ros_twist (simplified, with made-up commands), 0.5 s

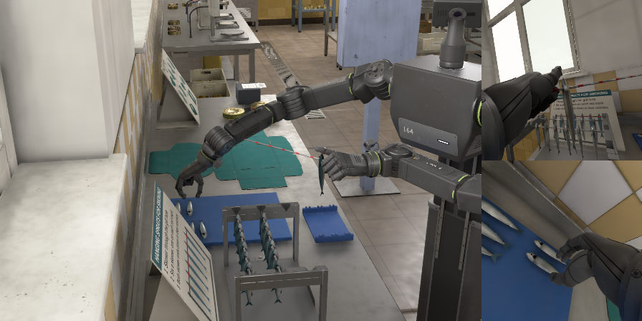R 574 -522 59, 1 0 -100, 81 -58 0, 28, tips 13 19 104, 20 60 105, 6 60 105, -8 34 56, -18 33 50. L 508 -28 286, 60 -60 -54, -73 -13 -67, 0, tips 45 -84 66, 19 -39 47, 4 -37 44, -11 -35 39, -24 -37 42. Base. Camera 1448 952 890, -54 -75 -39, -80 59 -2

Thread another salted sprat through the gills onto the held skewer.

right_twist: {linear: {x: 0.006, y: -0.003, z: -0.061}, angular: {x: -0.02, y: 0.02, z: 0.05}}
right_gripper: {position: 0.024}
right_thumb: {thumb_x: 0.000, thumb_y: 0.003, thumb_z: 0.000}
right_index: {index_x: 0.000, index_y: -0.002, index_z: 0.000}
right_middle: {middle_x: -0.002, middle_y: -0.002, middle_z: 0.000}
right_ring: {ring_x: 0.000, ring_y: 0.000, ring_z: 0.001}
right_little: {little_x: 0.000, little_y: 0.000, little_z: 0.000}
left_twist: {linear: {x: 0.000, y: 0.000, z: 0.000}, angular: {x: 0.00, y: 0.00, z: 0.00}}
left_gripper: {position: 0.000}
left_thumb: {thumb_x: 0.000, thumb_y: 0.000, thumb_z: 0.000}
left_index: {index_x: 0.000, index_y: 0.000, index_z: 0.000}
left_middle: {middle_x: 0.000, middle_y: 0.000, middle_z: 0.000}
left_ring: {ring_x: 0.000, ring_y: 0.000, ring_z: 0.000}
left_little: {little_x: 0.000, little_y: 0.000, little_z: 0.000}
cmd_vel: {linear: {x: 0.000, y: 0.000}, angular: {z: 0.000}}
